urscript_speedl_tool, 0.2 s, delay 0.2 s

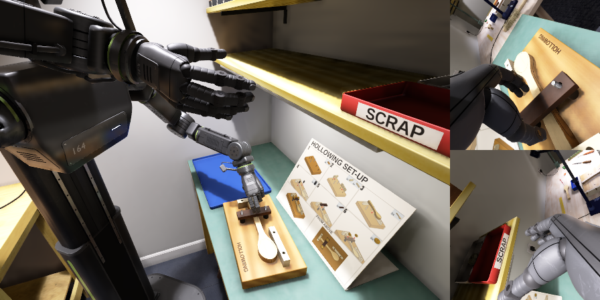R 4 58 309, 92 16 35, 29 30 -91, 81, tips 13 -10 103, 18 89 104, 3 90 105, -11 90 102, -24 88 86. L 54 593 630, 17 98 1, -18 2 98, 56, tips 12 -5 104, 20 -73 105, 6 -73 105, -8 -34 55, -18 -33 50. Base. Camera 703, -4 49 87, 100 8 0

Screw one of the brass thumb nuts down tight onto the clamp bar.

speedl(in_tool([0.000, -0.004, 0.001, 0.00, 0.00, 0.00]), a=5) # right
rq_move(0) # right
set_thumb([0.000, 0.000, 0.000]) # right
set_index([0.000, 0.000, 0.000]) # right
set_middle([0.000, 0.000, 0.000]) # right
set_ring([0.000, 0.000, 0.000]) # right
set_little([0.000, 0.000, 0.000]) # right
speedl(in_tool([-0.057, 0.221, 0.016, 0.00, -0.22, -0.28]), a=5) # left
rq_move(77) # left
set_thumb([0.000, 0.000, 0.000]) # left
set_index([0.000, 0.000, 0.000]) # left
set_middle([0.000, 0.000, 0.000]) # left
set_ring([0.000, 0.000, 0.000]) # left
set_little([0.000, 0.000, 0.000]) # left
set_base([0.000, 0.000, 0.00])
